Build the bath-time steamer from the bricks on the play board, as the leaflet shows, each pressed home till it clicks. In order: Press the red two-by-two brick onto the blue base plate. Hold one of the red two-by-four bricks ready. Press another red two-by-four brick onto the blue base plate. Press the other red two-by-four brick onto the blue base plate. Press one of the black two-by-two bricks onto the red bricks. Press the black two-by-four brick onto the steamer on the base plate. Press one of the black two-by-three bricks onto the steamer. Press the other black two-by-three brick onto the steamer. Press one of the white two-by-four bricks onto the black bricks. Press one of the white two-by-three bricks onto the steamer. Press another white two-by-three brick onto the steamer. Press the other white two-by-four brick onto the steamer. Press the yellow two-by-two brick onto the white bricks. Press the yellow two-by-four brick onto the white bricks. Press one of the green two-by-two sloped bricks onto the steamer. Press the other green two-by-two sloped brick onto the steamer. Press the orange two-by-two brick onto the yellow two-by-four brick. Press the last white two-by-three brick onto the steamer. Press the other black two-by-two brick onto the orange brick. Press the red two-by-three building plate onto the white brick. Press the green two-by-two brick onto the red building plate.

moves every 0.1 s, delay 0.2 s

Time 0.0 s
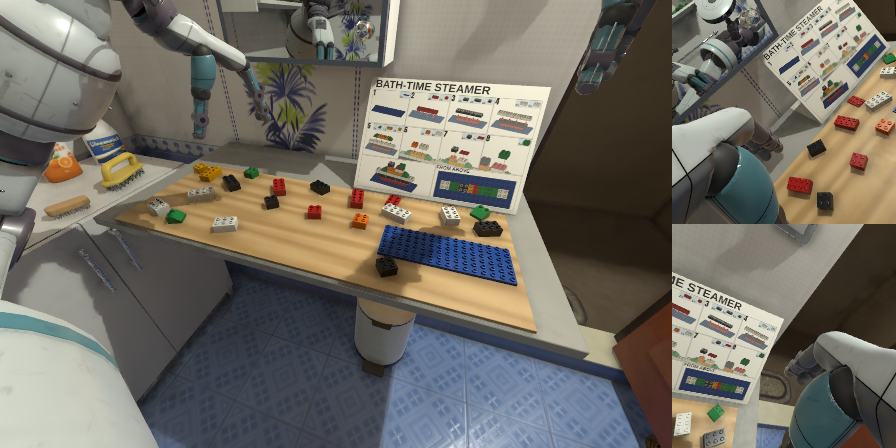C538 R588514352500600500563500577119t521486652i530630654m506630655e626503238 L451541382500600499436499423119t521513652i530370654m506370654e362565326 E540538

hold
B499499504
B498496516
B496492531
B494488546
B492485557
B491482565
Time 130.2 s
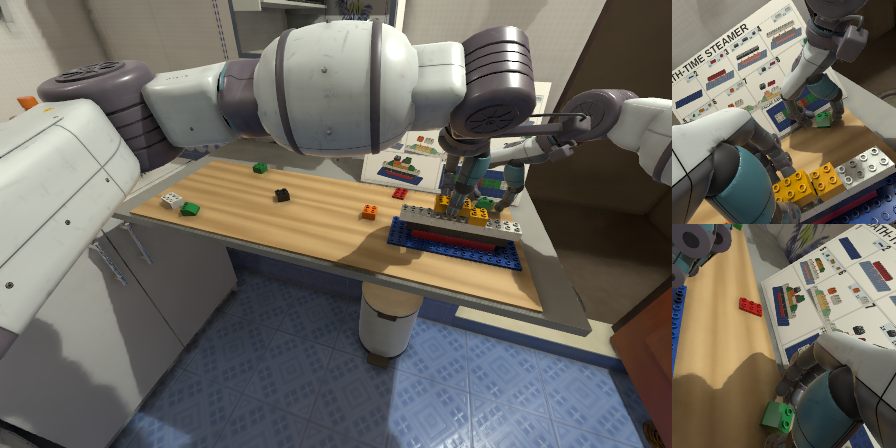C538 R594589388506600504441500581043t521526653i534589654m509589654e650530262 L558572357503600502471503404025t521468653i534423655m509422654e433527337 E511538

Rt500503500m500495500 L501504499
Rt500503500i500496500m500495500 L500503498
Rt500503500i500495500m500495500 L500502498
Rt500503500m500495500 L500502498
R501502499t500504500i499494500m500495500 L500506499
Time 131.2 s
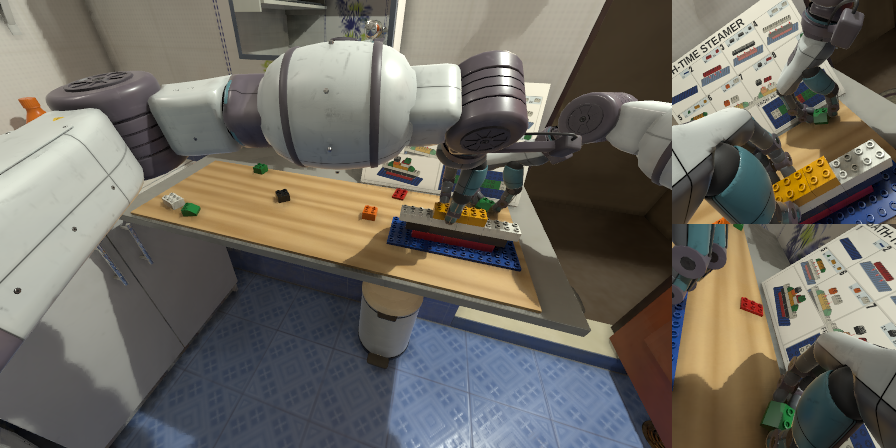C538 R594588389506600504441500581030t521529653i534579654m509580654e650531262 L558576357503600503471504404025t521467653i535422655m509422654e433529338 E511538

Rt502521495i499494497m499491497
R501499502t503533490i498487495m499486494
Rt503534489i498483495m499484494
hold
hold
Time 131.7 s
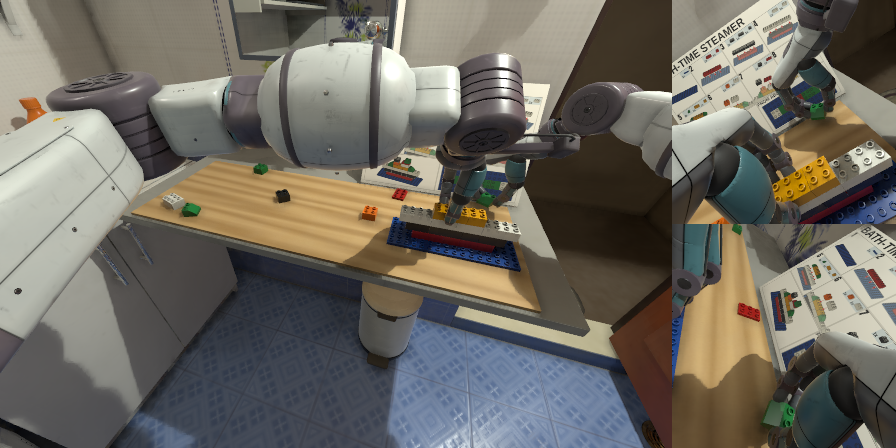C538 R594585389506600504441500581025t521533653i534578654m509579654e650530262 L558576357504600503471504404025t521467653i535422655m509421654e433529338 E511538

hold
R501502502t504534488
R501503503
hold
hold
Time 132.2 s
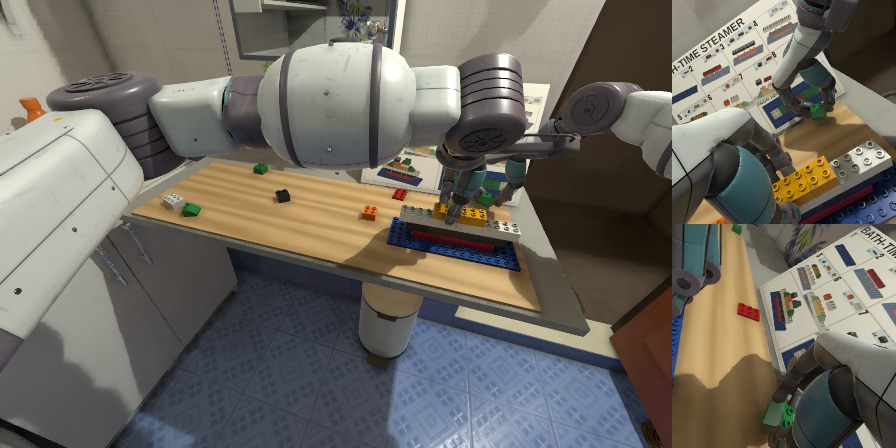C538 R594585389506600504441500581025t521533653i534578654m509579654e650530263 L558576357504600503471504404025t521467653i535422655m509421654e433529338 E511538

R501501502
hold
L500513500t502478494i498511497m499511496
L500507500t500496499i500502499m500502499
L500503500t500501500i500499500m500499500
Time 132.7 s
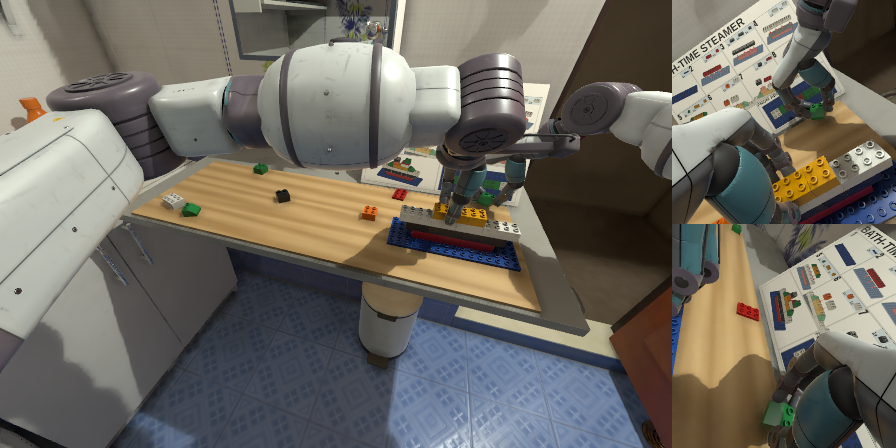C538 R594585389506600504441500581025t521533653i534579654m509579654e650530263 L558576357503600503471504404025t521467653i535422655m509421654e433529338 E511538

L500501500
Lt500501500
L500500499i500499500m500499500
L500495500t500503500i500496500m500496500
L500483500t500506500i499490499m500491500
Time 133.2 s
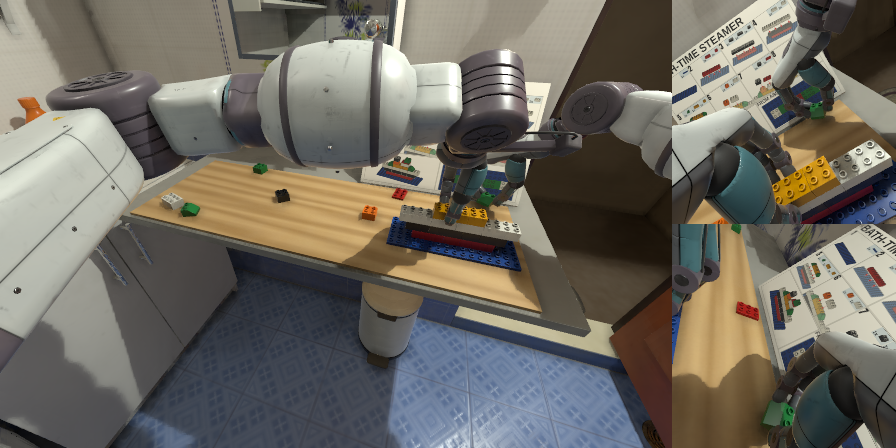C538 R594585389506600504441500581025t521533653i534579654m509579654e650530262 L558575357503600502471503404031t521470653i535419655m509419654e433529337 E511538

Rt503533489i497483494m499483493 L497475500t500508500i499488499m500489500
L491477501t500509500i499488500m500489500e492487498
Re500497500 L479484503500498500500t500507500i500492500m500492500e482488496
L463490506499497501500e467493494
R497494500500502500500 L450492508499496501500t501501500e455497491
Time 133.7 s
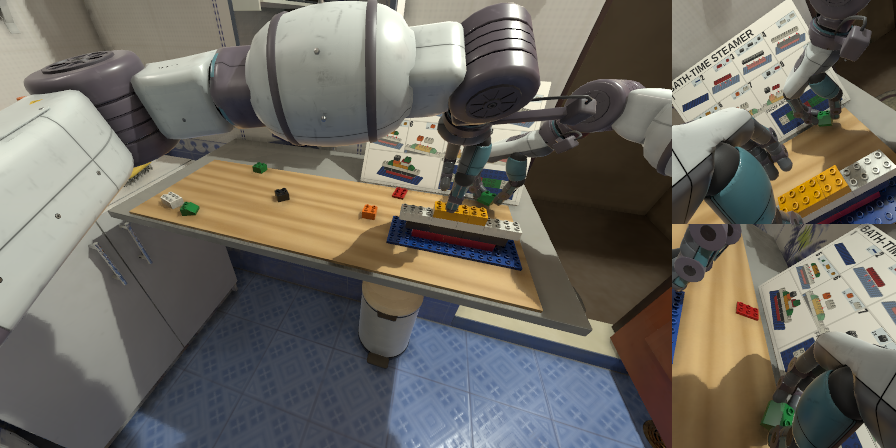C538 R594585388506600504441500581025t521533653i533578654m510579654e650529262 L554565357503600503472503404055t521480653i534404655m509405654e429523336 E511538

R491489494500505500500 L442500508499496501500e451504489
R482475490501509500500 L441501509500496501500e448504486
R470471482500516500500 L442504508499496502500e449505484
R460465478500522500500 L444502508499495501500e452505482
R454468474500525499500e494480502 L444505508499495501500e455507480
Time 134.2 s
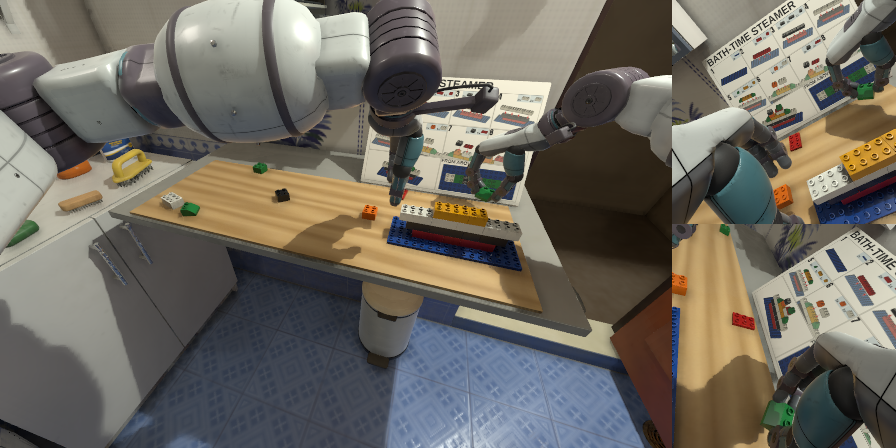C538 R584575383506600503457500590025t521533653i533578654m510579654e650522260 L521565362501600502480502402058t522481653i534403654m509403654e402525329 E511538

R453473473500526499500e491485509 L444507508499496502500e456507479
R451480473500527499500 L444508509500496502500e454506475
R450487472500528499500 L442509509500496502500e454507472
R450494473500528499500 L440509509499495502500e455508470
R455500475500525499500 L440510509499495501500e458508468
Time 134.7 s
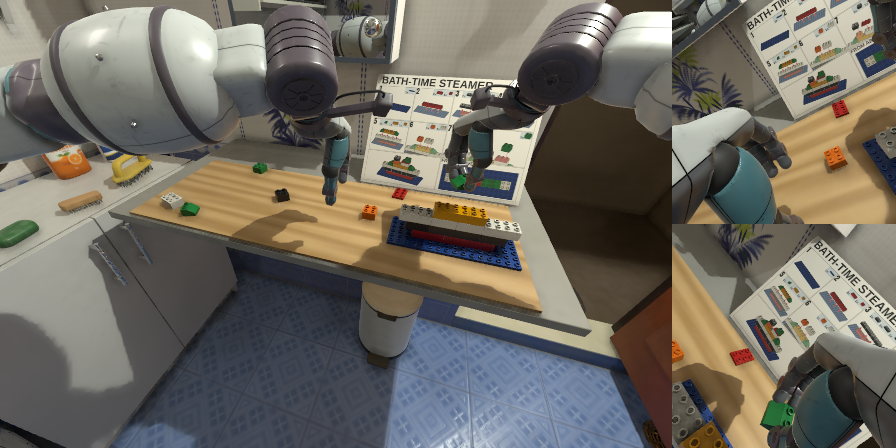C538 R562564370508600501501499600025t521533653i533578654m510579654e644510265 L494568366499600502487501401058t522481653i534403654m509403654e377528317 E511538

R467506481499518499500 L441510509500495501500e460507466
R480509488499511499500 L442510509500496502500
R491507495499506500500 L442510509500496502500
L441510509500495502500
L441509509500495501500e470505463
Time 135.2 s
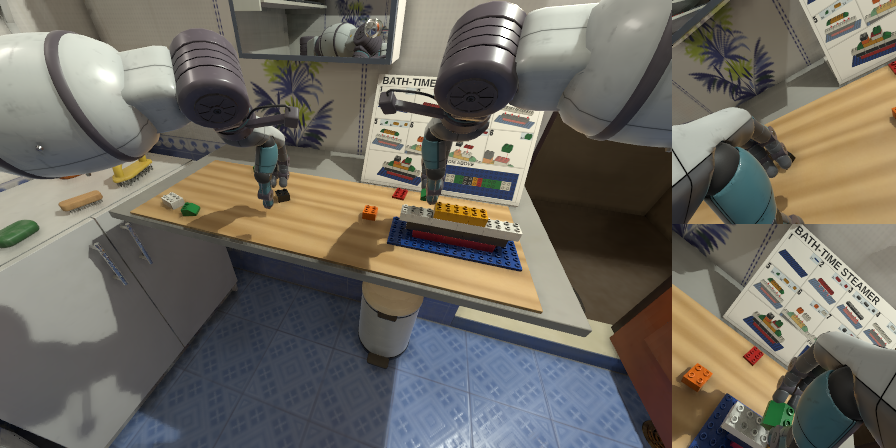C538 R547566361508600499530498595025t521533653i533578654m510579654e633504275 L461574371497600501495500400058t522481653i534403654m509403654e356533298 E511538

L441509508500495501500e474503464
L441509508500495501500e474505463
L441509508499496502500e479505466
L444507509500496502500
R500499500 L449507508500496501500
